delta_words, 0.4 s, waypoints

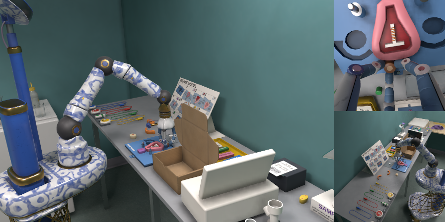R -41 734 1541, 0 100 -1, 22 1 98, 21, tips 0 -18 146, 17 9 146, -15 9 146. Base. Camera 1657, -2 34 94, 100 5 0

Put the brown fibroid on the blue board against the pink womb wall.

R right 0 tipaway 0 open 5t500497500i503501500m497501500 B500500500
